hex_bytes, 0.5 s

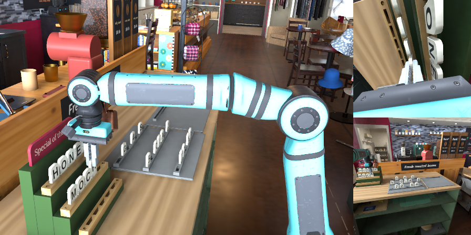R -221 481 860, 0 100 5, -98 -1 19, 7. Base. Camera 624, 2 36 93, 100 -5 0

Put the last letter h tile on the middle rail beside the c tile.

7FA7F486B8028367FFFFF800800800
